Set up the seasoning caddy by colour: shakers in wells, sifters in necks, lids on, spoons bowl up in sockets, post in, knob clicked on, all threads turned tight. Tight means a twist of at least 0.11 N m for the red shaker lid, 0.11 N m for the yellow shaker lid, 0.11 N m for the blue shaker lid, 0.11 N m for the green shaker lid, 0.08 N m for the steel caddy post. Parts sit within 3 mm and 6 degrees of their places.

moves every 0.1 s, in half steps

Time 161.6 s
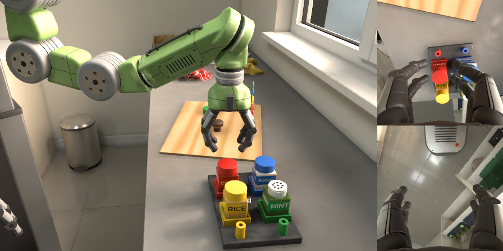C527 R410594333500600500577500564126t518426647i518574647m482574647r482426647e346559366 L519595412501600499600499502046t519531646i518469647m482469647r482531647e448559425

L494500630502430501500
L493500628501426502500
L494500630502422499500
L494498630502422499500
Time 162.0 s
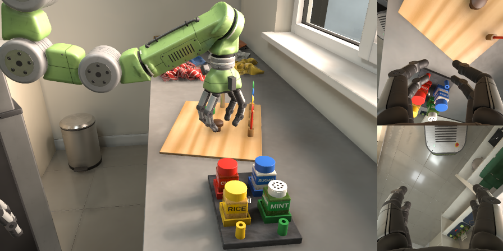C527 R410594333500600500577500564126t518426647i518574647m482574647r482426647e347560365 L518596440500600499584500555046t519531646i518469647m482469647r482531647e445557435

L493500633502422501500
L492502631502422499500
L492508631502424499500
L492510631502426499500
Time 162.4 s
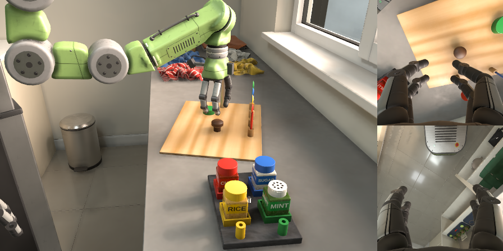C527 R410594333500600500577500564126t518426647i518574647m482574647r482426647e347560365 L517597469500600499540501592046t519531646i518469647m482469647r482531647e446555444

L494512630502430499500
L494514630502434499500
L493516628502438499500
L492518624502444499500
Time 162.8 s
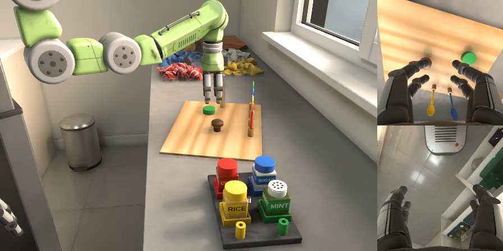C527 R411594333500600500577500564126t518426647i518574647m482574647r482426647e347560365 L515601497500600499492501600046t519531646i518469647m482469647r482531647e451553456

L495522618502454499500
L496526599504470499500
L496528576504486499500
L497526542
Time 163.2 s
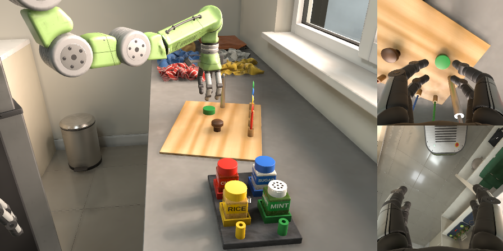C527 R410594333500600500577500564126t518426647i518574647m482574647r482426647e347560365 L514607517499600499472500596046t519531646i518469647m482469647r482531647e455552467

L500522516
L501514502
hold
hold
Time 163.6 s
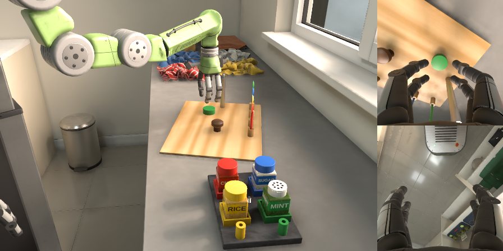C527 R410594333500600500577500564126t518426647i518574647m482574647r482426647e347560365 L515609518500600500473500596046t519531646i518469647m482469647r482531647e455553468

hold
hold
hold
L498518499500498500500
L498538499
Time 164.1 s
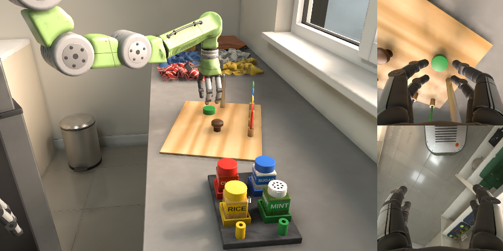C527 R410594333500600500577500564126t518426647i518574647m482574647r482426647e347560365 L515612517500600500472500596046t519531646i518469647m482469647r482531647e455554468

L498548499
L498544499499500498500t500498500i500503500m500503500r500497500
L498534499t500495500i500505500m500505500r500495500
L498520501i500505500m500505500r500495500
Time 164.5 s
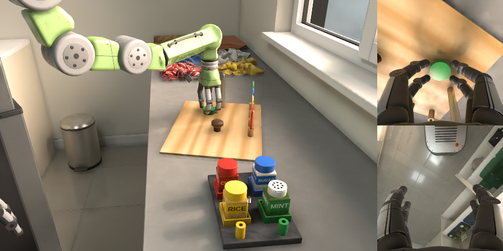C527 R410594333500600500577500564126t518426647i518574647m482574647r482426647e347560365 L515621517500600500472500596039t519528646i518472647m482472647r482528647e455558468

L498508501t500495500i500505500m500505500r500495500
Lt500495500i500505500m500505500r500495500
Lt500495500i500505500m500505500r500495500
Lt500495500i500505500m500505500r500495500
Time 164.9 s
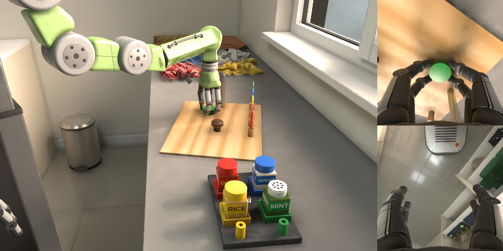C527 R410594333500600500577500564126t518426647i518574647m482574647r482426647e347560365 L515622517500600500472500596030t519523647i518477647m482477647r482523647e455558468

Lt500501500i500501500m500501500r500498500
Lt500494498i500510497m500510497r500490497
L497496497t500486495i500520492m500520492r500481493
L500484485t500483494i500523491m500523491r500477491
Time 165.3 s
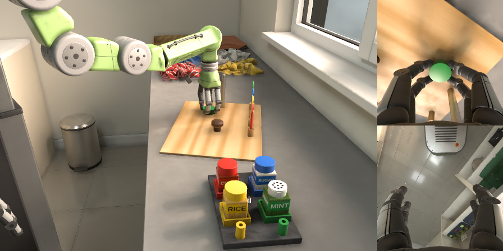C527 R410594333500600500577500564126t518426647i518574647m482574647r482426647e347560365 L515622517500600500472500596026t519522646i518479646m482479646r482521646e455558468

L504468470500498500500t500487495i500518493m500518493r500482493
L508458440500482500500
L514448413500466500500i500519493m500519493r500481493
L518446398500452500500t499486495i500522492m500522492r500479492
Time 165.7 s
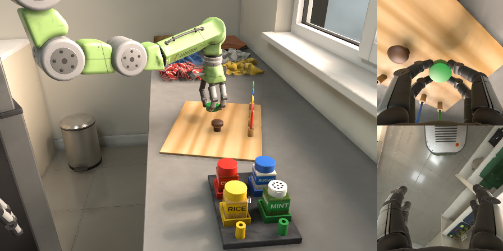C527 R410594333500600500577500564126t518426647i518574647m482574647r482426647e347560365 L518612503501600501456500590026t519521646i518479646m482479646r482521646e453556461

L520444389498442501500t499484494i500524490m500524490r500476490
L519446387498436501500t499483493i500525489m500525489r500475489
L521446387498432501500
L520450385498428501500i500525490m500525490
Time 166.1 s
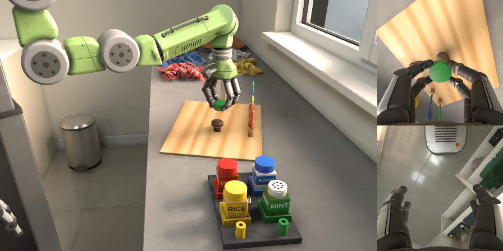C527 R410594333500600500577500564126t518426647i518574647m482574647r482426647e347560365 L523601478501600501419500559025t519521646i518479646m482479646r482521646e451550450

L520454383498424501500e505480459
L519464381498422501500e510494460
L523474378498420501500e514494461
L523482378498420501500e516492460
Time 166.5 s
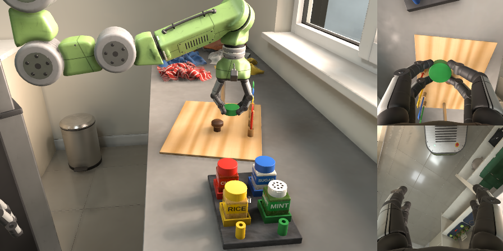C527 R410594333500600500577500564126t518426647i518574647m482574647r482426647e347559365 L528594452500600501400500505025t519521646i518479646m482479646r482521646e453547441

Re500502500 L522488376498418501500e518486460
L522494376498420499500e520488457
L522496376498422499500
L522498374498424499500
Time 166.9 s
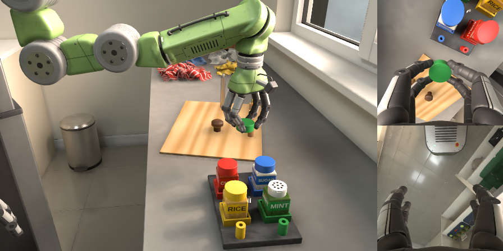C527 R411594333500600500577500564126t518426647i518574647m482574647r482426647e347560365 L533593425499600501414500448025t519521646i518479646m482479646r482520646e457544431

L520496376499428498500e529486453
L521498378499432498500e534496449
L523498378498436499500e537492446
L522498382498444499500e537488446
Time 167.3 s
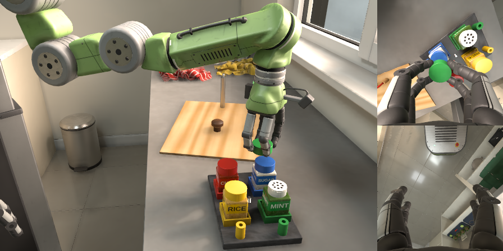C527 R410594333500600500577500564126t518426647i518574647m482574647r482426647e346560366 L538593398499600501449500414025t519521646i518479646m482479646r482520646e464541420

L520498389498454499500
L515506409499470498500
L510516431499484498500
L504524462
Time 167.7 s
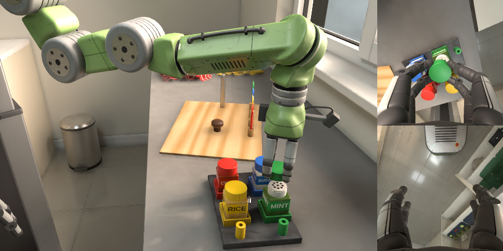C527 R411594333500600500577500564126t518426647i518574647m482574647r482426647e346560366 L542596380499600501467500406025t519521646i518479646m482479646r482520646e471537410

L501522487
L498512501
hold
hold
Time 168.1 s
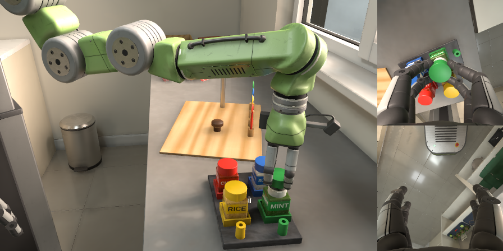C527 R410594333500600500577500564126t518426647i518574647m482574647r482426647e346559366 L542598379500600500467500406025t519521646i518479646m482479646r482520646e471539409

hold
L498500499
L498502499
L498506501e500510500
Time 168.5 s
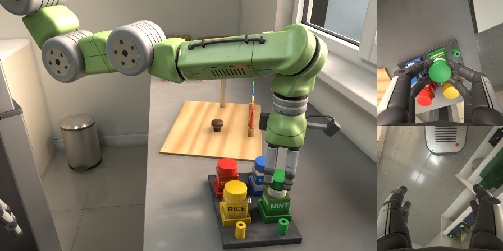C527 R411594333500600500577500564126t518426647i518574647m482574647r482426647e346560366 L542599379500600500467500406025t519521646i518479646m482479646r482520646e471539409

L496508501e500516500
Re502498499 L496508501e500518500
L498506501
L498508501
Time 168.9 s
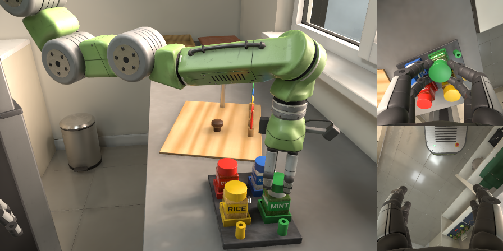C527 R410594333500600500577500564126t518426647i518574647m482574647r482426647e346559366 L542601379499600500467500406025t519521646i518479646m482479646r482520646e471542409

L496508501
L496508501
L498508501
L498508501
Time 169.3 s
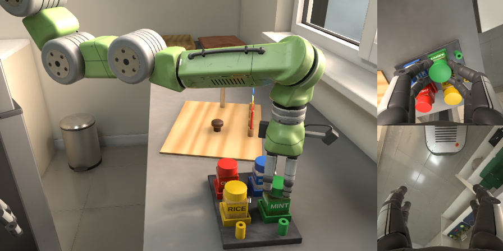C527 R410594333500600500577500564126t518426647i518574647m482574647r482426647e346559366 L542604379499600500467500406025t519521646i518479646m482479646r482520646e471543409

hold
hold
L498502501500506500500
L498500501500544500500t499487496i501520493m501520493r501481493
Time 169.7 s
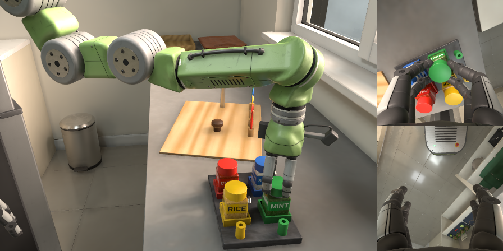C527 R410594333500600500577500564126t518426647i518574647m482574647r482426647e346559366 L542604379500600500461500408025t519521646i518479646m482479646r482520646e471543409

L498500501500584500500t499489497i501516495m501516495r501484495
L498502501500604500500t499491497i501513496m501513496r501487496
L498502499500608500500t500492498i501511497m501512497r501489497
Re502498499 L498502499500608500500t500493498i501510497m501510497r501490497e504524499
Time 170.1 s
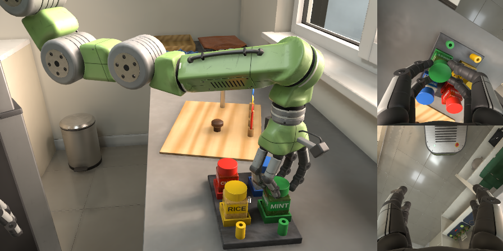C527 R410594333500600500577500564126t518426647i518574647m482574647r482426647e346559366 L542604379500600500409500459026t519522646i518479646m482479646r482521646e471546409

L498502501500610500500t500494498i501509497m501509497r501491497
L498502501500610500500i501508497r501491497
L498502501500608500500i501508498m501508498r501492498
L498502499500608500500t499495498i501507498m501507498
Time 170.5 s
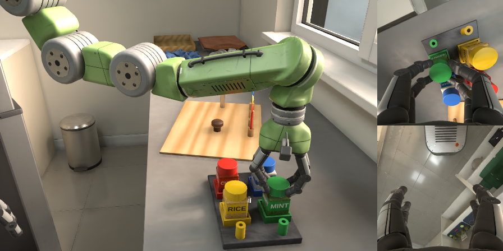C527 R410594333500600500577500564126t518426647i518574647m482574647r482426647e346559366 L542604379500600500407500537027t519522646i518479646m482479646r482522646e471550409

L498502501500610500500r501492498
L498502501500610500500r501492498
L498502501500608500500i501506499m501506499r501492498
L498502501500608500500t500495499e505516496
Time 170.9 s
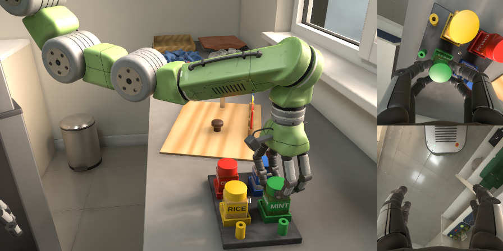C527 R410594333500600500577500564126t518426647i518574647m482574647r482426647e346559366 L542604379500600500463500593028t518523646i518479646m482478646r482522646e472553409

L498502501500608500500r501493498
L498502501500610500500i501506498m501506498r501493498
L498502501500610500500m501506498r501493498
L498502501500608500500
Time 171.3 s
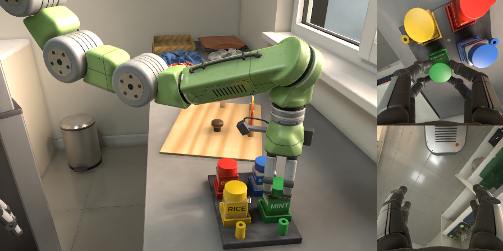C527 R410594333500600500577500564126t518426647i518574647m482574647r482426647e346559366 L542604379500600500541500591028t519522646i518478646m482478646r482522646e472556409

L498502501500608500500
L498502501502608499500
L498502501502608499500
L498502501500608500500
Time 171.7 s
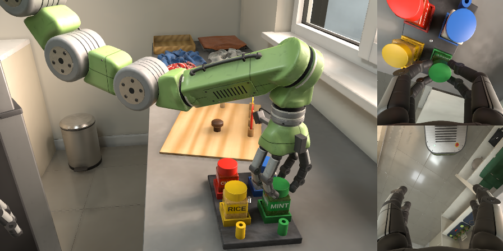C527 R410594333500600500577500564126t518426647i518574647m482574647r482426647e346559366 L542604379500600500594500534028t519522646i518478646m482478646r482521646e473558408

L498502501500608500500
L498502501500608500500
L498502501500610500500
L498502501500608500500
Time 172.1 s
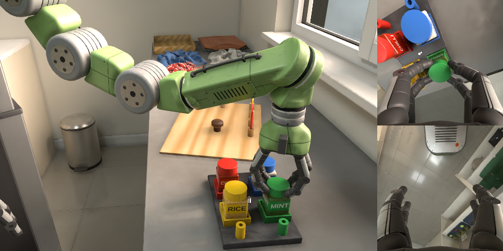C527 R410594333500600500577500564126t518426647i518574647m482574647r482426647e346559366 L542604379500600500590500456028t519522646i518478646m482478646r482521646e473559408

L498500501500600500500t500497499i501506499m501506499r501495499
L498500501500564500500t500499500i500502500m500502500r500498500
L498498501500524500500t500501500i500499500m500499500r500501500
Lt500502500i500499500m500499500r500501500
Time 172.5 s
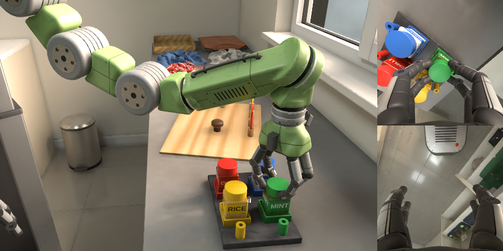C527 R410594333500600500577500564126t518426647i518574647m482574647r482426647e346559366 L542604379500600500567500426030t519523646i518476647m482476647r482522646e473560408

L498500501500494500500t500502500i500498500m500498500r500502500
L496500501500456500500t500503500i500498500m500498500r500503500
Re502498499 L496498501499416498500t500503500i500497500m500497500r500504500e500502500
L498498501499396498500r500503500
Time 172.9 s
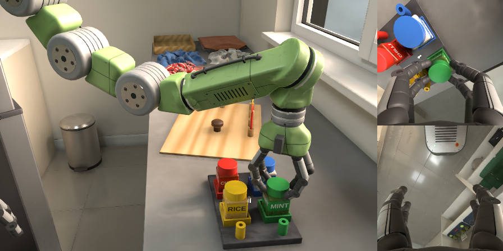C527 R411594333500600500577500564126t518426647i518574647m482574647r482426647e346559366 L542604379500600500591500459036t519526646i518474647m482474647r482525646e473560408

L498498501500394500500t500502500r500502500
L496498501500394500500i500499500r500502500
L496496501500394500500i500499500
L496496499500394500500
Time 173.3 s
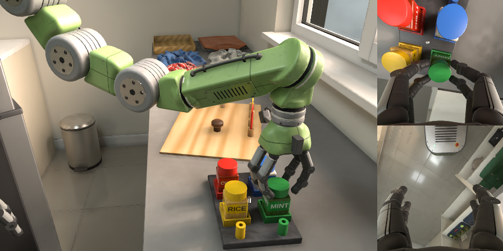C527 R410594333500600500577500564126t518426647i518574647m482574647r482426647e346559366 L542604379500600500593500537039t519527646i518473647m482473647r482528646e473558409

L496498501500392500500e499492498
L498498499500394500500
L498498501500394500500
L496496501500394500500
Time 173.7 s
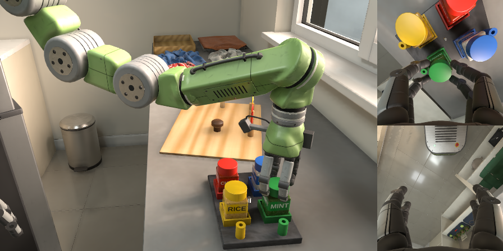C527 R411594333500600500577500564126t518426647i518574647m482574647r482426647e346559366 L542604379500600500538500592039t519527646i518472647m482473647r482528646e472556409

L496498501500392500500e500492500
L498496501500394500500
L498496501500394500500
L496498501500392500500
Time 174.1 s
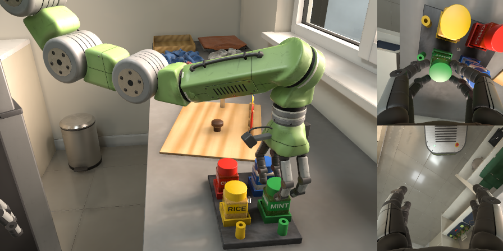C527 R410594333500600500577500564126t518426647i518574647m482574647r482426647e346559366 L542604379500600500460500592039t519527646i518472647m482473647r482528646e472554409

L496498499500392500500
L496496501500394500500e499492498
L498496501500394500500
L498498501500394500500
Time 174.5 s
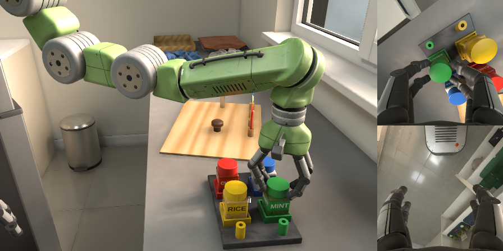C527 R410594333500600500577500564126t518426647i518574647m482574647r482426647e346559366 L542604379499600500407499536039t519527646i518472647m482473647r482528646e472551409

L498498501502394499500
L496498501502392499500
L496496499499392498500
L496498501499394498500e498490501
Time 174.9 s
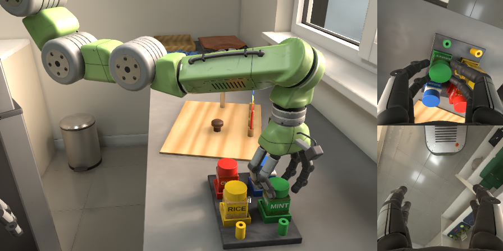C527 R411594333500600500577500564126t518426647i518574647m482574647r482426647e346559366 L542604379500600500410500457039t519527646i518472647m482473647r482528646e471547409

L496498501500394500500
L498496501500394500500
L498496501500394500500t500498500i500503500m500503500r500498500
L498498499500394500500t500496500i500505500m500505500r500495500e499486498
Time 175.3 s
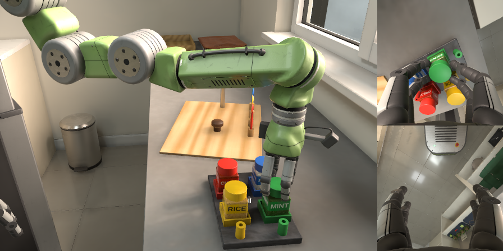C527 R411594333500600500577500564126t518426647i518574647m482574647r482426647e346559366 L542604379499600500467499405037t519526646i518473647m482474647r482527646e471543409

L496498501501400498500i500505500m500505500e499504498
L496498501502438499500t500496500i500505500m500505500r500495500
L496498499500478500500t500496500i500505500m500500499r500501500
Lt500496500i500501500m500499500r500501500
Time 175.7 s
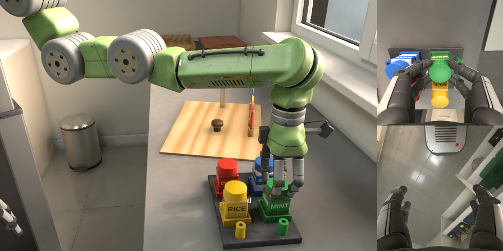C527 R410594333500600500577500564126t518426647i518574647m482574647r482426647e346559366 L542604379500600500505500400028t519522646i518477647m482477647r482524647e471543409

Lt500499500i500503499m500504499r500497499
Lt500498499i500506498m500509498r500492498
Li500507498r500493499
L498496501500508500500m500507498r500495499
L498496501500544500500m500506499
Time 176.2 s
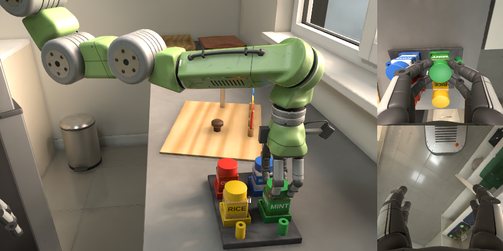C527 R410594333500600500577500564126t518426647i518574647m482574647r482426647e346559366 L542604379500600500498500400027t519522646i518479647m482479646r482524647e471543409

Re502498499 L498498501500584500500i500505499m500505499r500494499e502520499
L496498501500604500500
L496498501500608500500t500496499i500505498m500506498r500493498
L498498501500608500500i500506498m500507498r500492498
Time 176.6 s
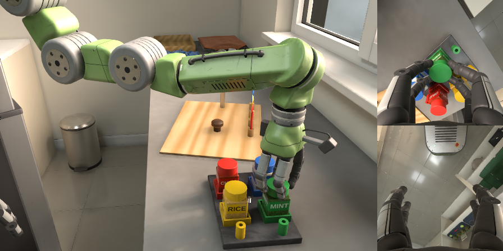C527 R411594333500600500577500564126t518426647i518574647m482574647r482426647e346559366 L542604379500600500429500429026t519522646i518479646m482479647r482523647e471547409

L498498501498606501500i500507498
L498498501498608501500
L496498501499608498500
L496498501499606498500i500506498e501522498
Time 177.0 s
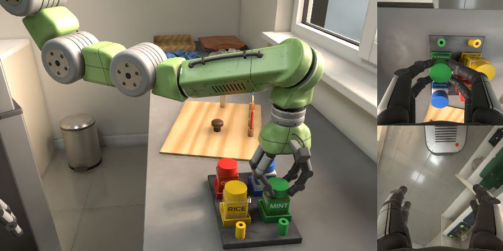C527 R410594333500600500577500564126t518426647i518574647m482574647r482426647e346559366 L542604379500600500400500502026t519522646i518479646m482479646r482523647e471550409

L498498499500606500500
L498498501500608500500
L498498501500608500500
L498498501500608500500
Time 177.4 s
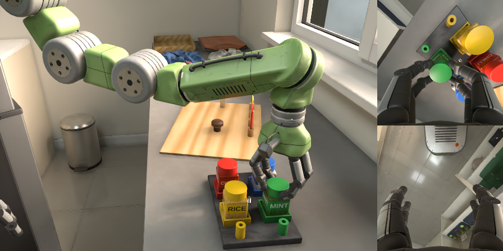C527 R410594333500600500577500564126t518426647i518574647m482574647r482426647e346559366 L542604379500600500432500573026t519522646i518479646m482479646r482523647e472553409

L496498501500608500500
L496498501500608500500
L498498501500608500500
L498498501500606500500
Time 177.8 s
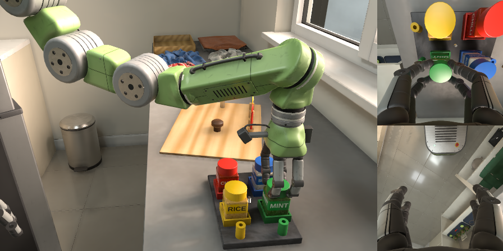C527 R410594333500600500577500564126t518426647i518574647m482574647r482426647e346559366 L542604379500600500506500600026t519522646i518479646m482479646r482523647e472556409

Re502498499 L498498501500606500500e503518497
L498498501500608500500
L498498501500608500500
L496498501500608500500
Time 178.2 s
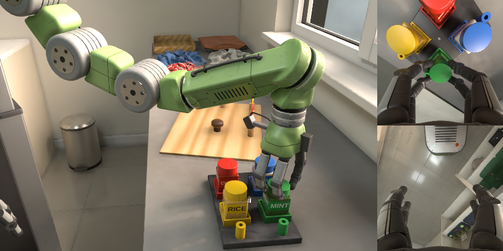C527 R410594333500600500577500564126t518426647i518574647m482574647r482426647e346559366 L542604379499600500576500565026t519522646i518479646m482479646r482523647e473559408

L496498501499604498500
L498498501499586498500
L498498501500564500500
L498498501500554500500
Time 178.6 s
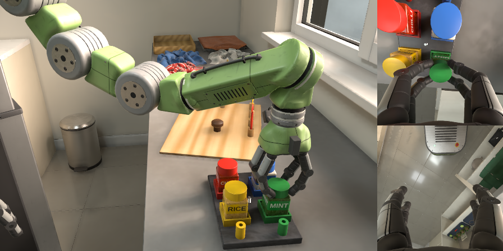C527 R410594333500600500577500564126t518426647i518574647m482574647r482426647e346559366 L542605379500600500599500512026t519521646i518479646m482480646r482523647e473560408

L498498501500554500500
L498498501500554500500
L498498501500554500500
L498498501499554498500
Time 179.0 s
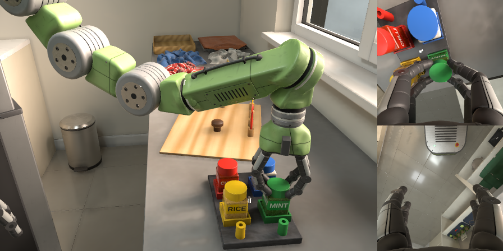C527 R410594333500600500577500564126t518426647i518574647m482574647r482426647e346559366 L542605379500600500596500473025t521520646i518478646m482481646r482522646e473561408

L498498501500498500500t498497499i501508498m501504499r501493498
hold
hold
Li501506498m501505499r501495498
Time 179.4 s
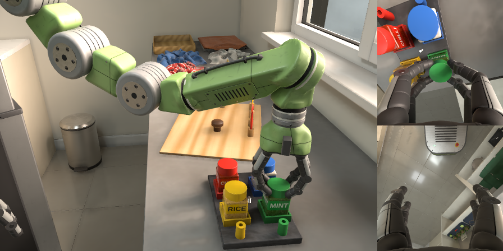C527 R410594333500600500577500564126t518426647i518574647m482574647r482426647e346559366 L542605379499600500598501478026t520521646i518479646m482480646r482521646e473560408

hold
Lt499497499i501506499m501505499r501496499
Lt499499499i500503499m500502499r500498499
L496496501499500498500t500501500i500499500m500499500r500501500
Lt500501500
hold
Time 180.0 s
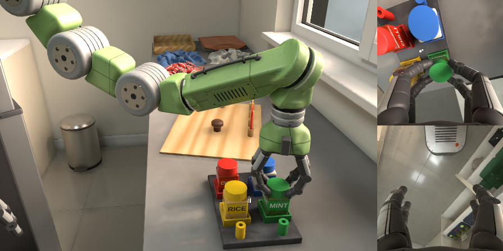C527 R411594333500600500577500564126t518426647i518574647m482574647r482426647e346559366 L542605379500600500598500478028t520522646i518477646m482479646r482522646e473561408

L498492501t500501500i500499500m500499500r500501500
L498484501t500503500i500498500m500497500r500503500
L498480501t499507500i500494500m500492500r500507500
L496480501t499508500i500493500m500492500r500508500
